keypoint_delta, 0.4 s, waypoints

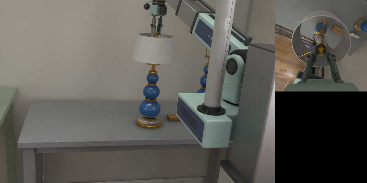R 107 190 1714, 0 100 0, 77 0 64, 24. Base. Camera 1412, 2 29 96, 100 -7 0

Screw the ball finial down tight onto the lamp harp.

R500494500493500494507500506 B500500500
